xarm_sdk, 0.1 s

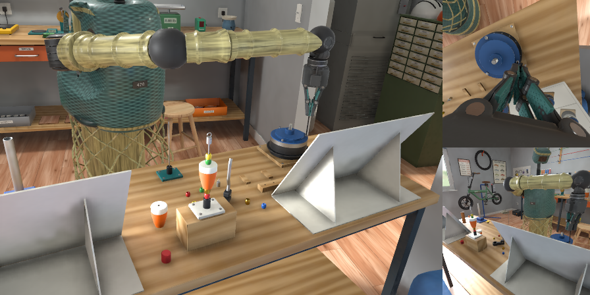R 708 392 183, 0 1 -100, 73 68 1, 2. Camera 1502 -578 613, -72 54 -44, 58 81 5
arm.set_servo_cartesian([708.1, 391.6, 182.7, 179.7, -0.1, 133.2])
arm.set_gripper_position(18)

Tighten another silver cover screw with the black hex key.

arm.set_servo_cartesian([705.8, 388.6, 180.4, 179.7, -0.2, 108.9])
arm.set_gripper_position(0)
